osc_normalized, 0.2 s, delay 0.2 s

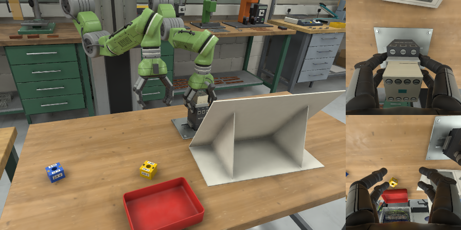R 527 -31 161, 22 -3 -98, 14 99 0, 68, tips 18 -42 146, 18 42 146, -18 42 146, -18 -42 146. L 510 166 89, 0 0 -100, -14 -99 0, 49, tips 18 31 146, 18 -34 146, -18 -34 146, -18 32 146. Base. Camera 1198 -315 536, -76 41 -50, 45 89 4

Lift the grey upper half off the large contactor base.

[-0.004, 0.000, 0.002, 0.000, 0.000, 0.000, -0.08, 0.000, 0.000, 0.000, 0.000, 0.000, 0.000, 0.000, 0.000, 0.000, 0.000, 0.000, 0.000, -0.004, 0.001, 0.094, 0.000, 0.000, 0.000, 0.46, 0.000, 0.000, 0.000, 0.000, 0.000, 0.000, 0.000, 0.000, 0.000, 0.000, 0.000, 0.000, 0.000, 0.000, 0.000]
